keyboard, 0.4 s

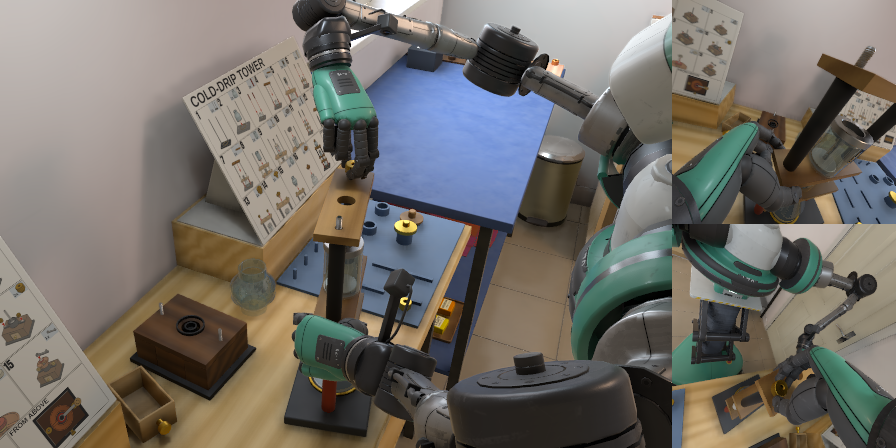R 41 406 768, -1 100 0, 41 0 -91, 17, tips 14 31 124, 24 64 126, 7 62 125, -10 41 65, -21 39 59. L 20 581 631, 13 53 84, 99 0 -16, 35, tips 15 -12 124, 15 -78 125, 6 -45 62, -10 -43 56, -22 -42 51. Base. Camera 1565, 2 55 83, 100 -4 0

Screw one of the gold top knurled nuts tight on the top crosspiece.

R> f1 w1 e40 x16 thumb 1 2 -1 ring 0 0 -2 little 1 0 -1 L> x15
